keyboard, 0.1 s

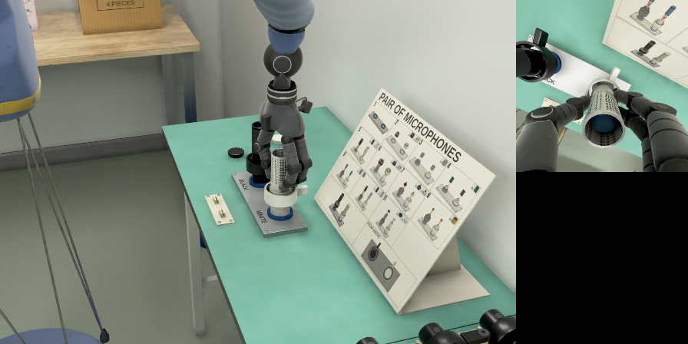R 45 666 1199, -1 100 0, 63 1 -78, 36, tips 0 -29 177, 15 29 178, -15 29 178. Base. Camera 1576, 0 48 88, 100 0 0

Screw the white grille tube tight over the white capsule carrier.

> e10 x3
